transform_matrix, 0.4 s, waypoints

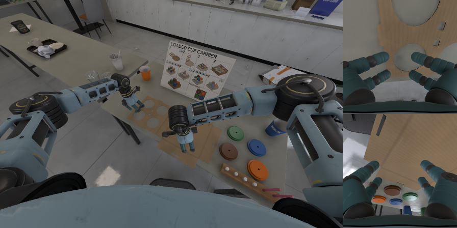R 337 -49 89, 4 -25 -97, 99 17 0, 74, tips 19 -45 131, 19 45 131, -19 45 131, -19 -45 131. L 535 275 26, -5 -11 -99, -41 -91 12, 32, tips 19 25 109, 19 -24 109, -19 -24 109, -19 24 109. Base. Head 6 56. Camera 125 8 631, 55 5 -83, 10 -100 0
right matrix: -0.161 0.986 0.039 0.337 0.955 0.165 -0.247 -0.049 -0.250 -0.002 -0.968 0.089; gripper: 0.074; thumb: 0.019 -0.045 0.131; index: 0.019 0.045 0.131; middle: -0.019 0.045 0.131; ring: -0.019 -0.045 0.131
left matrix: 0.913 -0.406 -0.048 0.535 -0.409 -0.906 -0.112 0.275 0.001 0.122 -0.993 0.026; gripper: 0.032; thumb: 0.019 0.025 0.109; index: 0.019 -0.024 0.109; middle: -0.019 -0.024 0.109; ring: -0.019 0.024 0.109
base: 0.000 0.000 0.000
head: 0.100 0.980

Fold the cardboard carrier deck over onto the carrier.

right matrix: -0.596 0.786 0.167 0.330 0.755 0.618 -0.219 -0.033 -0.275 -0.004 -0.961 0.073
left matrix: 0.913 -0.406 -0.048 0.535 -0.409 -0.906 -0.111 0.274 0.001 0.121 -0.993 0.026; gripper: 0.033; thumb: 0.019 0.024 0.109
